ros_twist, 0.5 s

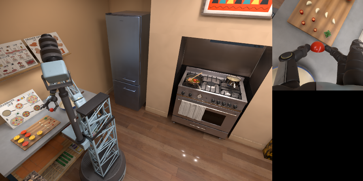R 672 37 107, -13 47 -87, 87 48 13, 45, tips 0 -36 176, 30 114 166, 0 32 178, -30 114 166. Base. Camera -881 619 1288, 41 -71 -57, -87 -50 0

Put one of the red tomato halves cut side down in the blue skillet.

twist: {linear: {x: -0.025, y: -0.238, z: -0.012}, angular: {x: 0.03, y: -0.06, z: 0.02}}
gripper: {position: 0.030}
thumb: {thumb_x: 0.000, thumb_y: 0.000, thumb_z: 0.000}
index: {index_x: 0.000, index_y: 0.000, index_z: 0.000}
middle: {middle_x: 0.000, middle_y: 0.000, middle_z: 0.000}
ring: {ring_x: 0.000, ring_y: 0.000, ring_z: 0.000}
cmd_vel: {linear: {x: 0.000, y: 0.000}, angular: {z: 0.000}}
